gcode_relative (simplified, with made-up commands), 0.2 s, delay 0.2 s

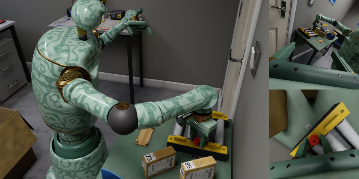R 586 -366 66, 0 -1 -100, -59 81 -1, 37. L 409 331 237, 25 -95 -17, -95 -28 17, 110. Base. Camera 358 -1017 760, 0 83 -56, 100 -3 -4

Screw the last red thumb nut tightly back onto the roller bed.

T1 G91 G1 X-0.1 Y-0.7 Z6.5 A0.0 B0.0 C0.0 S36.8
